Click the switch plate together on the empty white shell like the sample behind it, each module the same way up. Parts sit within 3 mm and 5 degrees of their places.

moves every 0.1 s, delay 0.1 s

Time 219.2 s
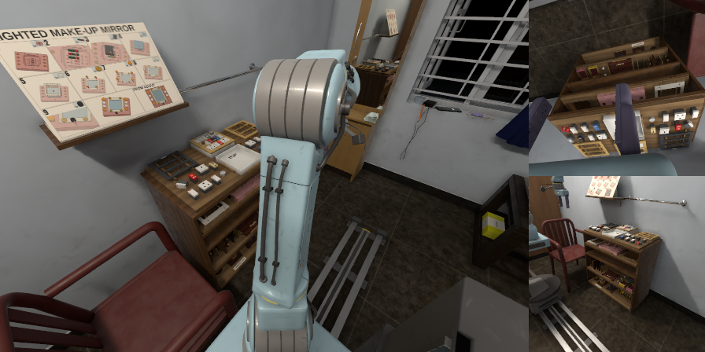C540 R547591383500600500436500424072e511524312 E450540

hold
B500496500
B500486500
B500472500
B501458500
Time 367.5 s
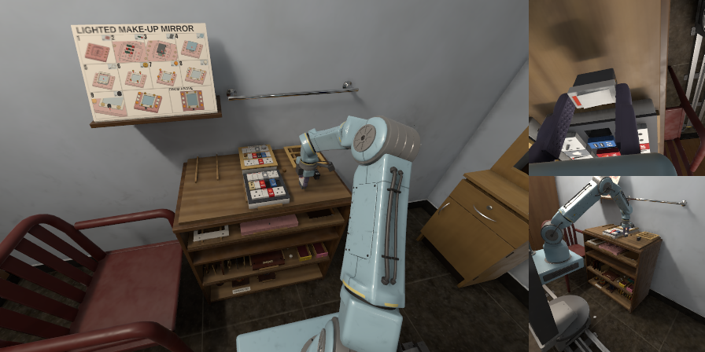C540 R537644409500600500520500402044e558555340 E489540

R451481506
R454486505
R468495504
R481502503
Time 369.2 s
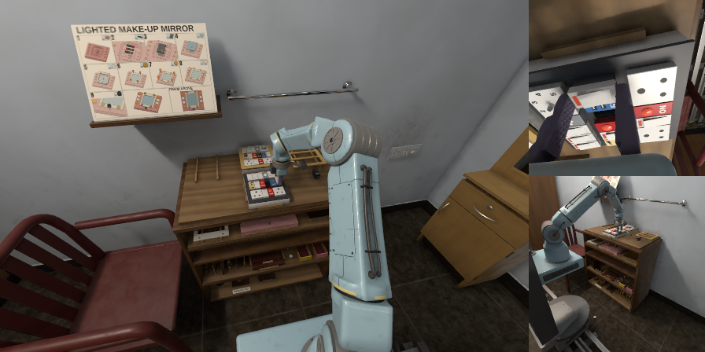C540 R517647412499600500521500402044e547559346 E489540

hold
R500502500
R500505500500500500510
R500505500500500500504
R500501500
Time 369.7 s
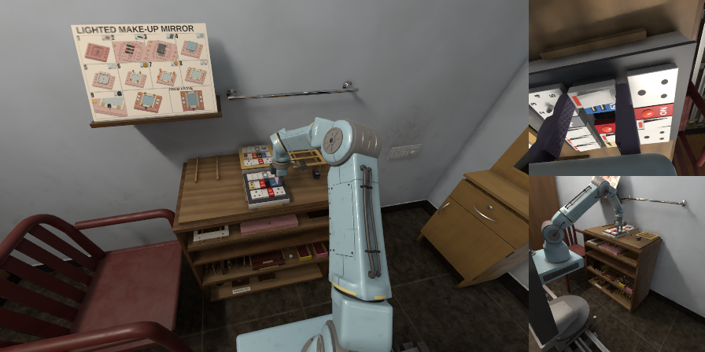C540 R517649412499600500521500402049e547560346 E489540

R500494500
R500490500
R500493501
R499498504500500500460
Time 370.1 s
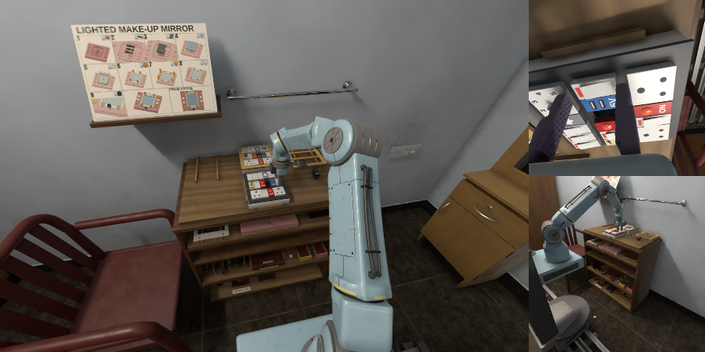C540 R517646412499600500521500402048e547559345 E489540

R499500506500500499460
R498501507500500499460
R498503506
R499505503
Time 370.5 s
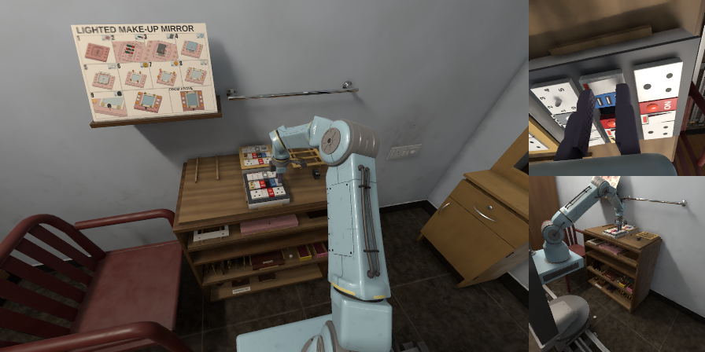C540 R516646414500600500521500402008e545561347 E489540

R500509501
R501513500
R501515500e504507505
R501520500
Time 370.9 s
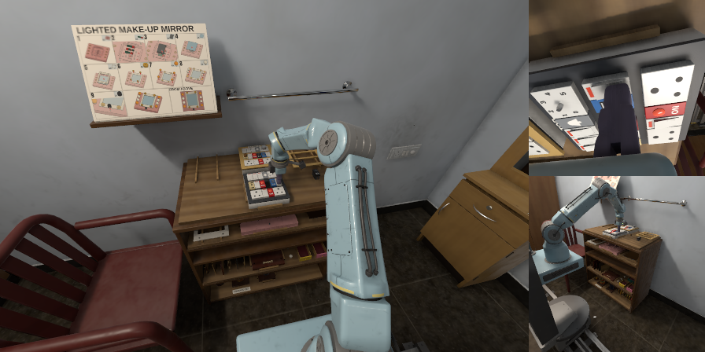C540 R516648415500600501521501402000e546562348 E489540

R501520500
hold
hold
R501510500
R501501500
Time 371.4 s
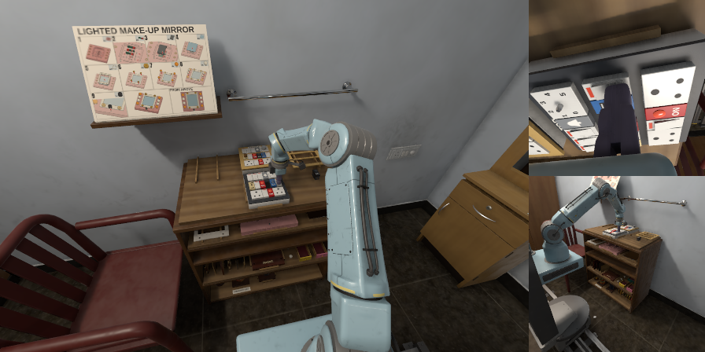C540 R516649416500600501521502402000e546562349 E489540

R501495500
R503490501
R513488505
R525490510500500500540
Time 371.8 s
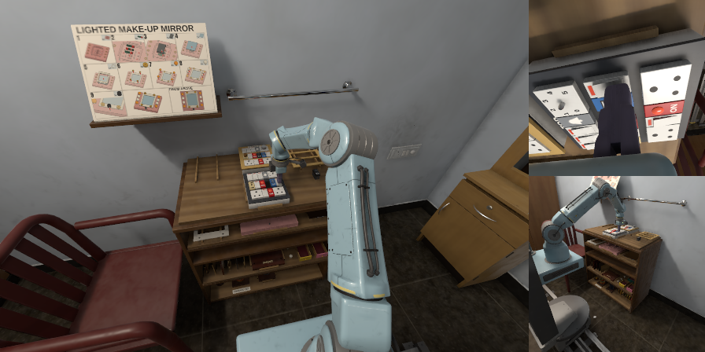C540 R517646415500600500521500402000e547561347 E489540

R537496514500500500540
R543501516500500500540
R545503518500500500540
R545503518500500500534
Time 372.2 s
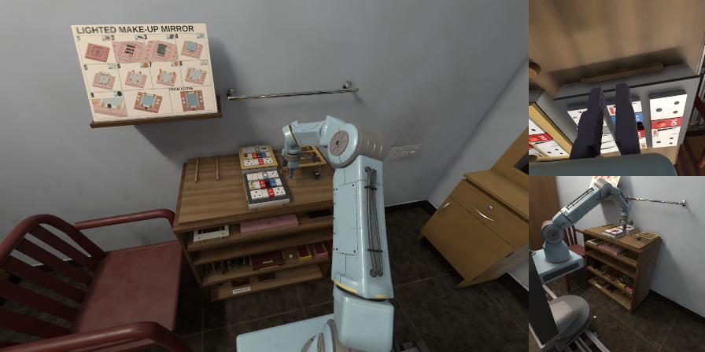C540 R533645421500600500521500402026e555565349 E489540

R545504518
R545504517
R540503516
R534502514
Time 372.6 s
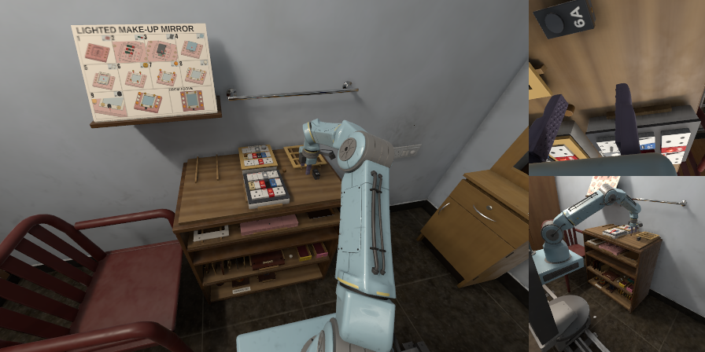C540 R553646429500600500521500402053e562572352 E489540

R524502510
R516502506
R507501502
hold
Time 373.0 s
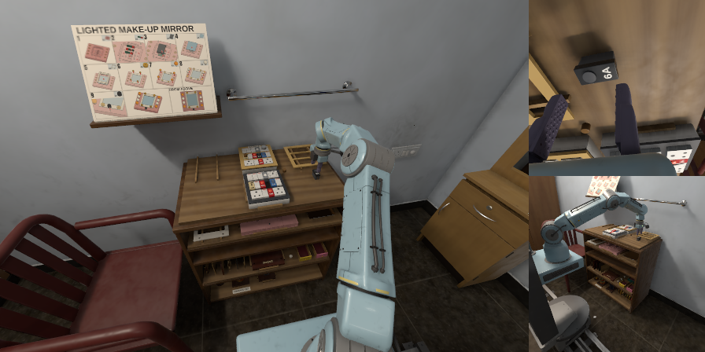C540 R562647433500600500521500402053e564577354 E489540

hold
hold
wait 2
R501508499500501500500
R502517498
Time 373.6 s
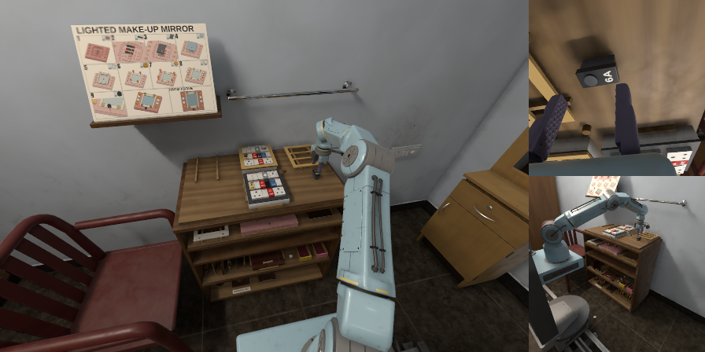C540 R562647433500600500521500402053e565577354 E489540

R501518499
R500513500
R499507500
R500503501
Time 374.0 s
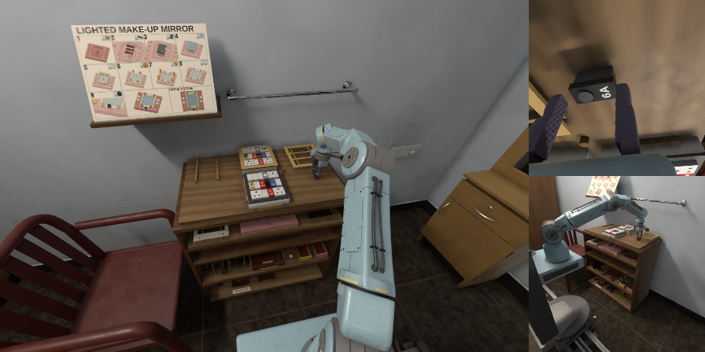C540 R563653432500600500520500402053e565579354 E489540

hold
hold
R500500500500500500482
hold
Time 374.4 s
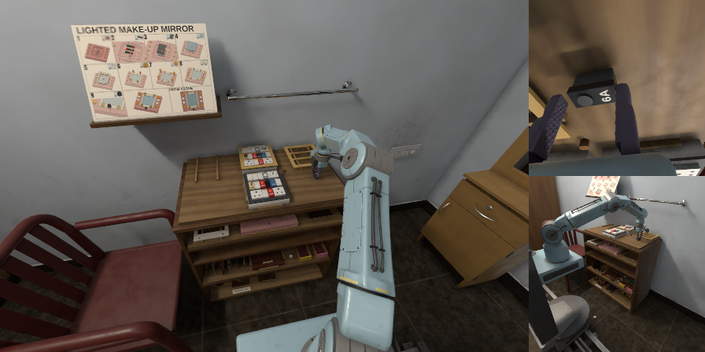C540 R563654433500600500520500402053e565579355 E489540

hold
hold
hold
hold
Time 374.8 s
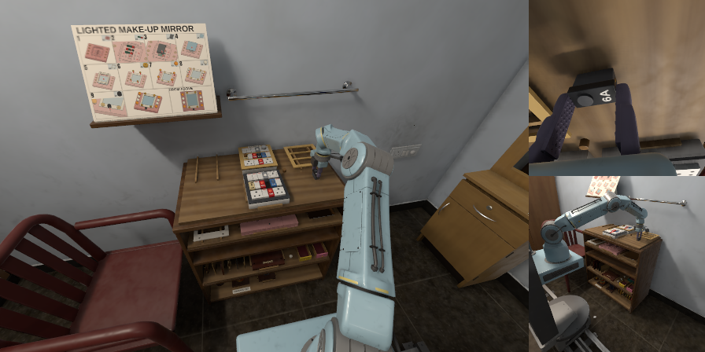C540 R563654433500600500520500402044e565579355 E489540

hold
hold
R498495499
R493490497
R482487493
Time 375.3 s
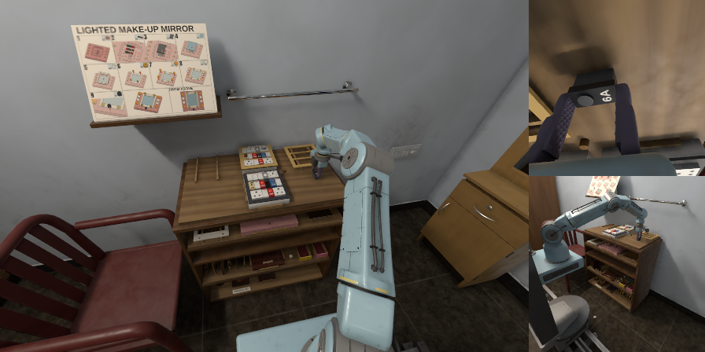C540 R562652432500600500520500402044e565577354 E489540

R471486489e492481492
R463485485
R458484483
R456484482
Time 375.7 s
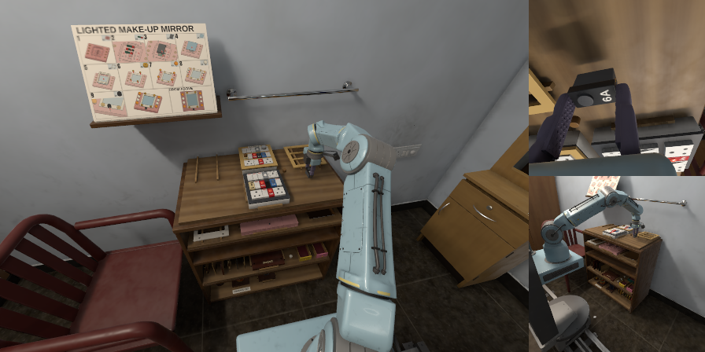C540 R549646427500600500520500402044e559568350 E489540

R456484482
R457485482
R456486482
R454490482
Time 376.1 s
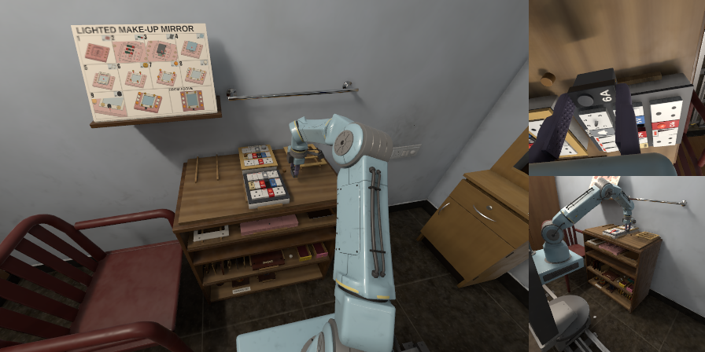C540 R527639418500600500520500402044e551559345 E489540

R455494482
R458499483
R464502486
R474505490
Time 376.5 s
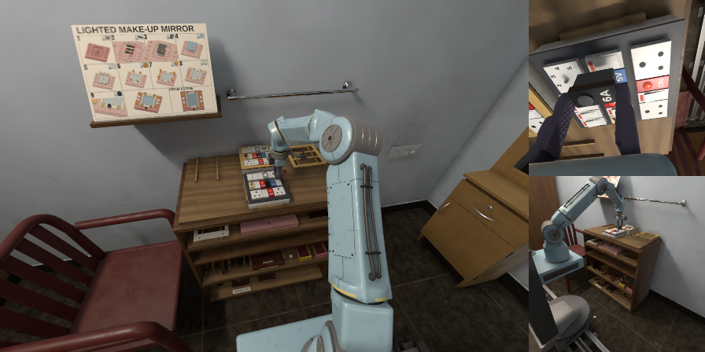C540 R509638411500600500520500402044e542556343 E489540

R485505494
R494503497
hold
hold
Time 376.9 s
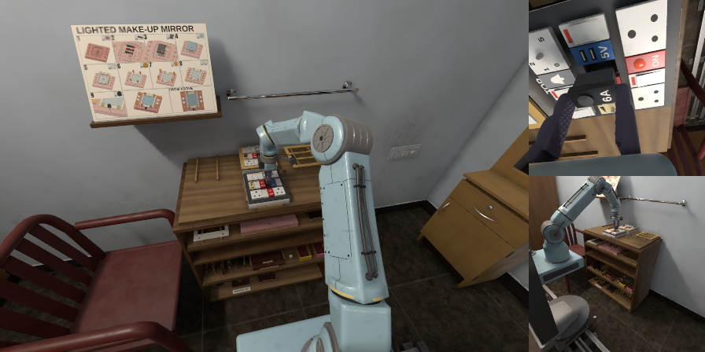C540 R505639409500600500520500402044e540556343 E489540

hold
R500508501500499501500
R501516501e506508507
R501520501500500501500
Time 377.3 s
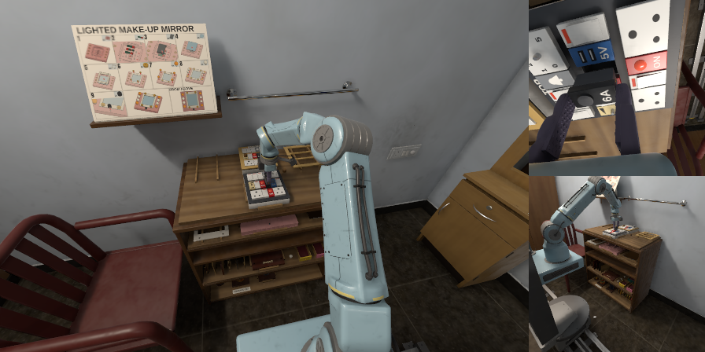C540 R505644410499600500521500402044e541557344 E489540

R500517500
R499510499
R500505500
hold
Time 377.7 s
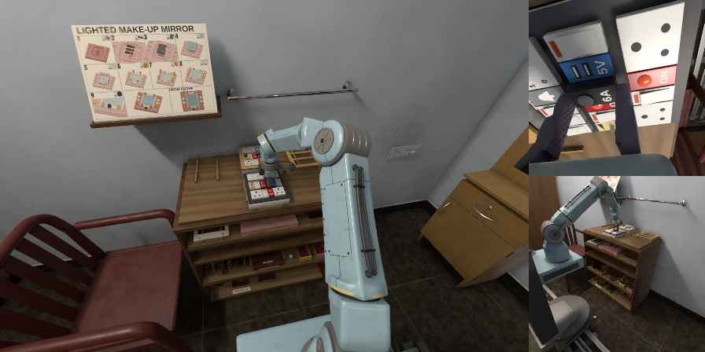C540 R505647409498600500521500402044e542559346 E489540

hold
R500503501
R500506500500500500510
R500505500500500500504
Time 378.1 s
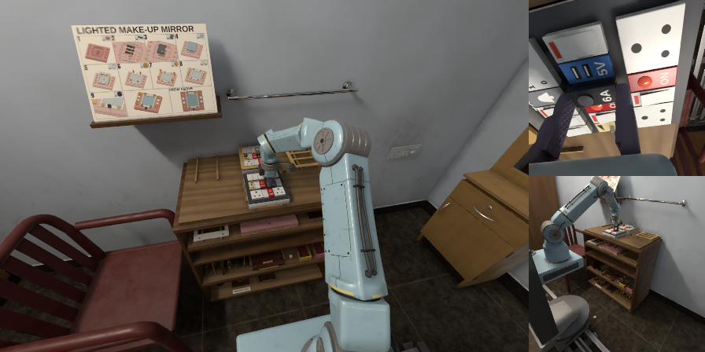C540 R505649410498600500521500402044e542560347 E489540

R500500500
R500494500
R500490500
R500493501
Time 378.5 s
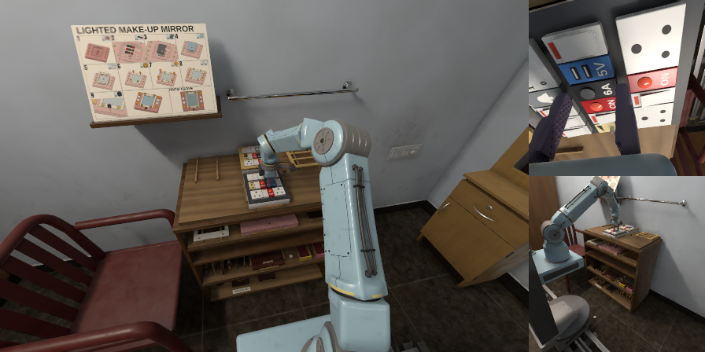C540 R505647409498600500521500402048e542559346 E489540

R499498504500500500460
R499501506500500499460
R498501507500500499460
R498503506500500499500
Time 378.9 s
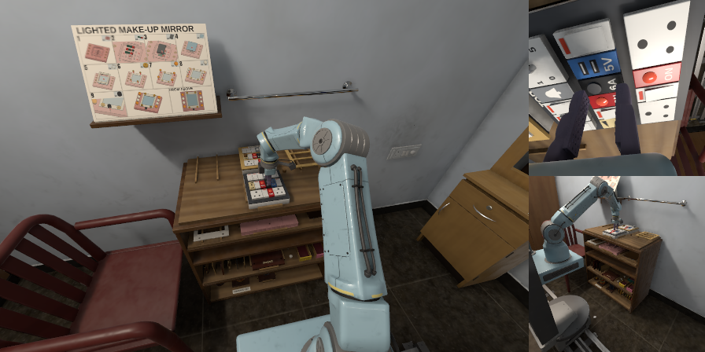C540 R505646412499600500521500402015e540560347 E489540

R499505503
R500509501
R501513500
R500515500
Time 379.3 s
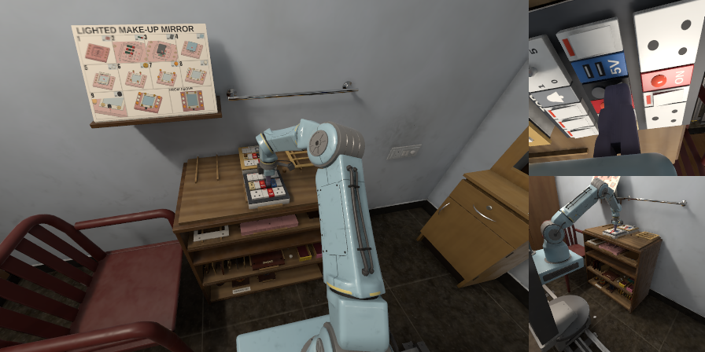C540 R504649413500600501521501402000e540562348 E489540

R500517500
R501518500
hold
hold
R500509500
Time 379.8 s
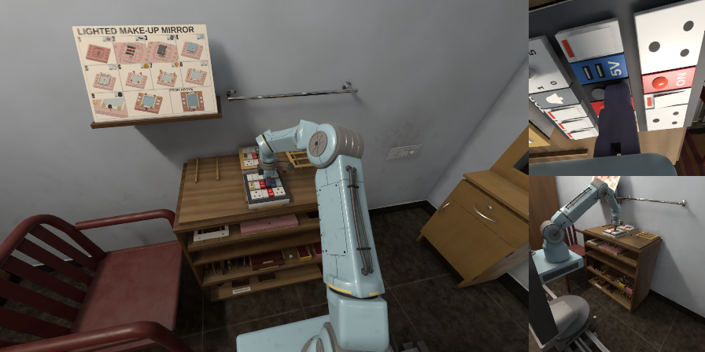C540 R504649413500600501521501402000e539562349 E489540

R500499500
R500493500
R500487503
R497487517502500501500
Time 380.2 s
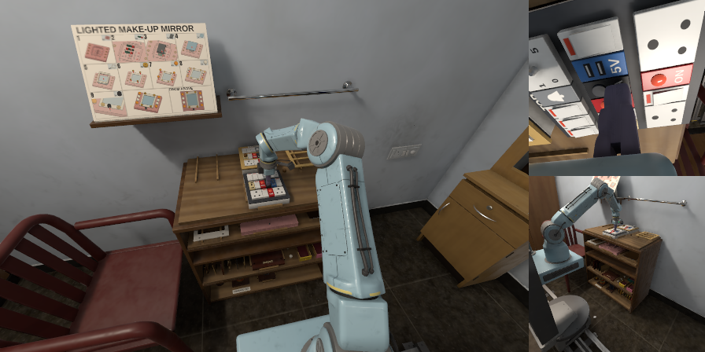C540 R504646413500600500521500402000e539561348 E489540

R493491531504500501532
R491496541505500501500
R490497546506500501500
R491500546507500501500
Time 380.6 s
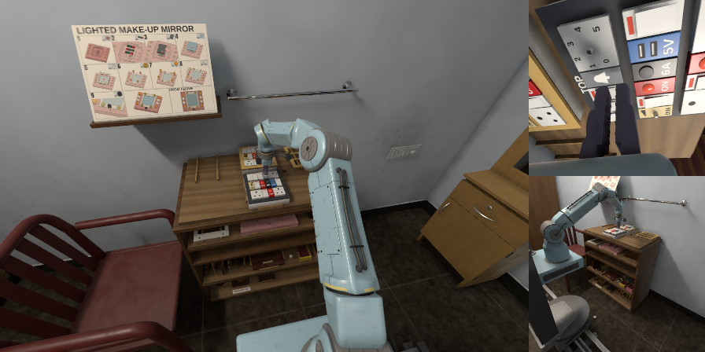C540 R501643430498600507521507402019e534572354 E489540

R492501540506500501500
R494501529504500501500
R496502518
R498500508502500500500
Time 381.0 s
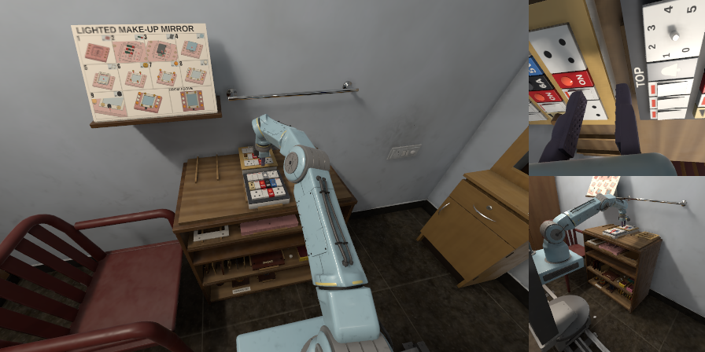C540 R498644443497599513520513403032e527585360 E489540

R499500502501500500500
hold
hold
hold
B500494500
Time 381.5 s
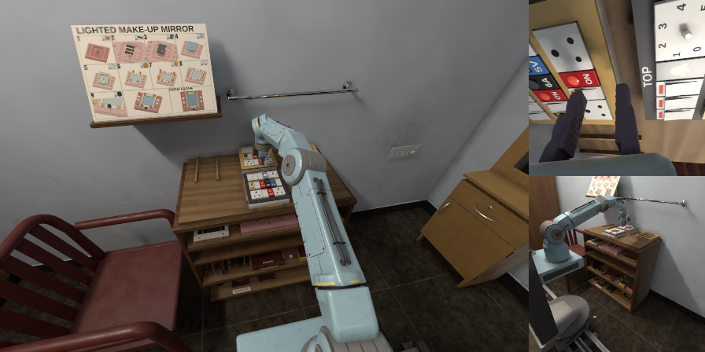C540 R498644443497599514520514403032e527585360 E489540

B500483500
B500471500
B501460501
B501451501
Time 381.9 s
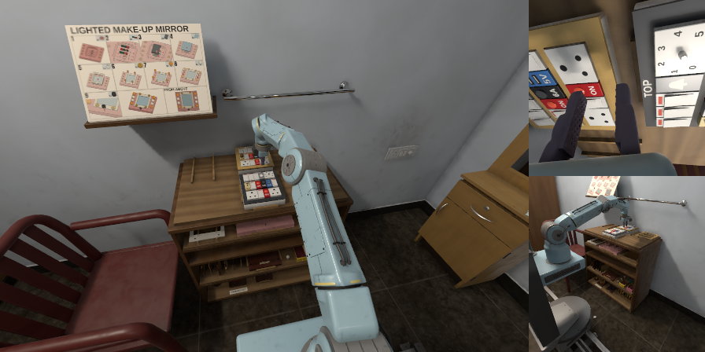C540 R499644443497599514520514403032e527585360 E489540

B500444501
B501439500
B501438500
B500438501
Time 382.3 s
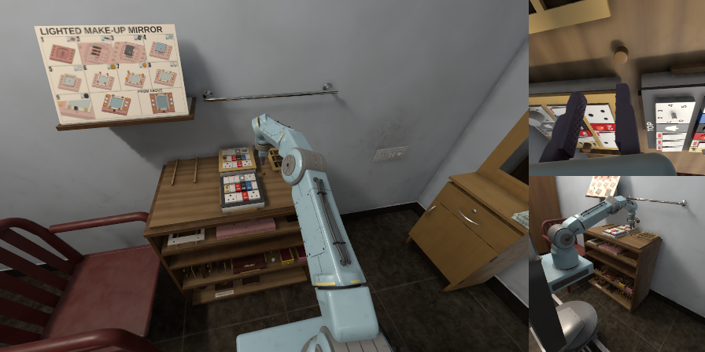C540 R498644443497599514520514403032e527585359 E489540

B501442501
B501448501
B500455500
B500464500
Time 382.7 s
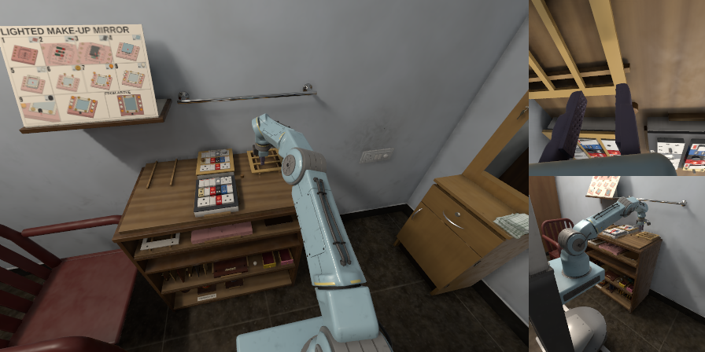C540 R498644443497599514520514403032e529586360 E489540

B500475500
B500487500
hold
hold
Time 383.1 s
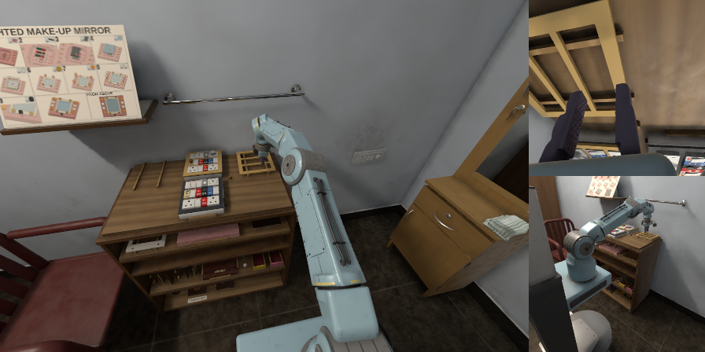C540 R498644443497599514520514403032e527585360 E489540

hold
hold
hold
R502506500
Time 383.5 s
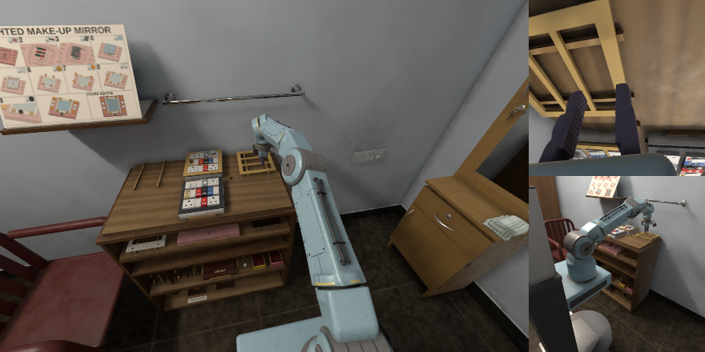C540 R498644443497599514520514403032e527585360 E489540

R504512501
R505515502
R504514501
R502509500500501500500
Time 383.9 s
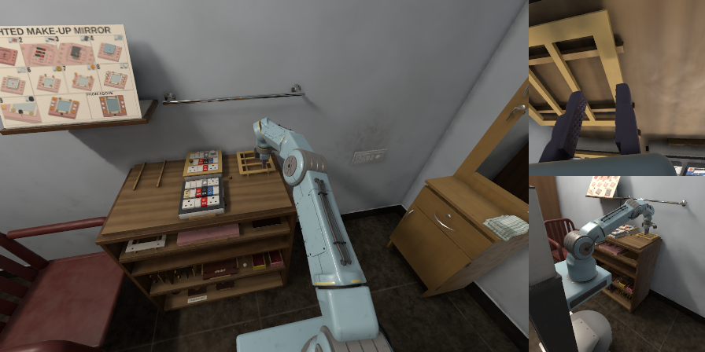C540 R500649444497599514520514403032e528587361 E489540

hold
hold
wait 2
R502509500
R504517500
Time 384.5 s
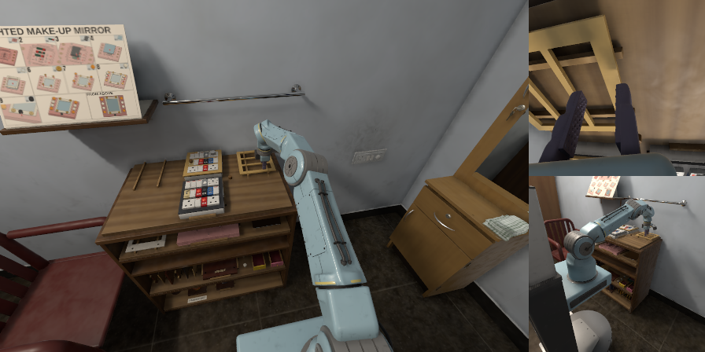C540 R500651444497599514519514403032e529588361 E489540

R503518500
R501512500
R500505501
hold
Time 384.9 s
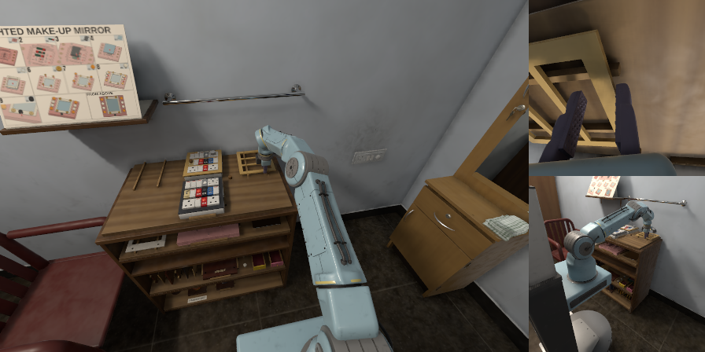C540 R501657444497599514519514403032e530590362 E489540

R499500501
R499500500500500500477
R500500500
hold
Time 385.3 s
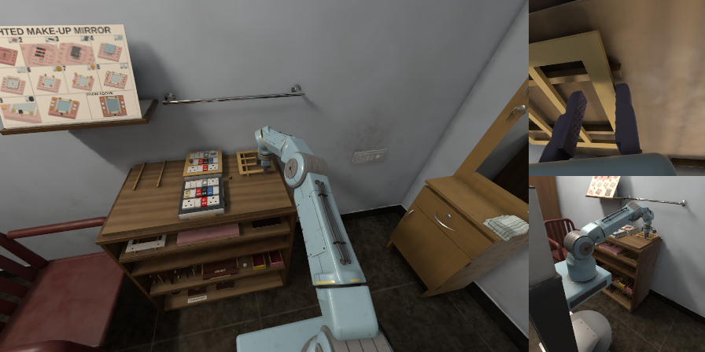C540 R501657444497599514519514403025e529590362 E489540

hold
R500501500
hold
hold
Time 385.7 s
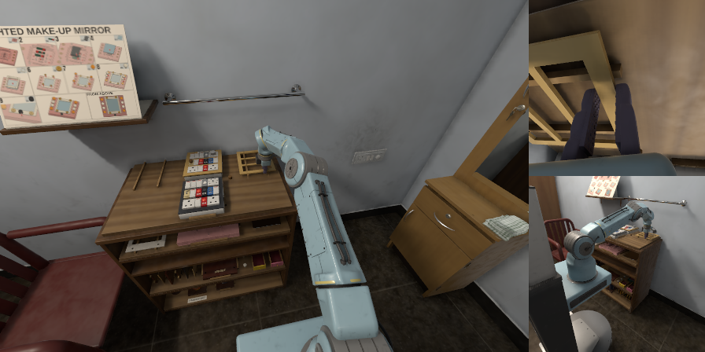C540 R501657444497599514519514403018e529590362 E489540

hold
R499494498
R496488495
R487482485
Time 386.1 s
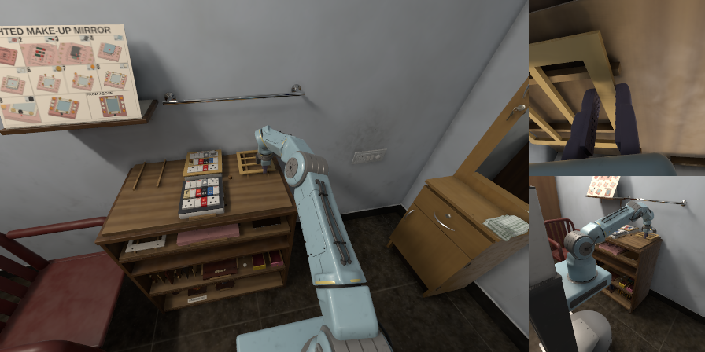C540 R500655443497599513519514403017e529588361 E489540

R477480473
R471478464
R468480461500499500500
R466485459
